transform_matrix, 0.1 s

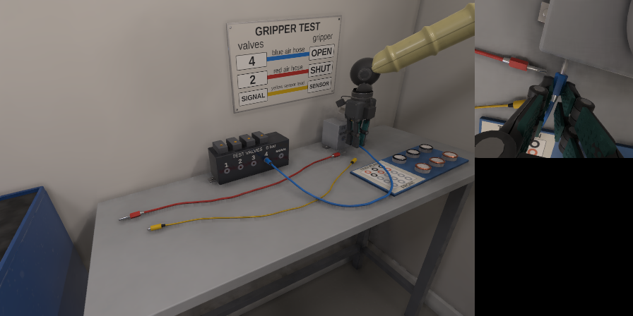R 666 -491 937, -1 0 -100, -39 -92 0, 13. Base. Camera 378 364 1311, 65 -62 -45, -71 -70 -8
matrix: 0.921 -0.388 -0.007 0.666 -0.388 -0.921 0.004 -0.491 -0.008 -0.001 -1.000 0.937; gripper: 0.013
base: 0.000 0.000 0.000

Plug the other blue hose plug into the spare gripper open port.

matrix: 0.922 -0.387 0.000 0.678 -0.387 -0.922 0.003 -0.495 -0.001 -0.003 -1.000 0.937; gripper: 0.000
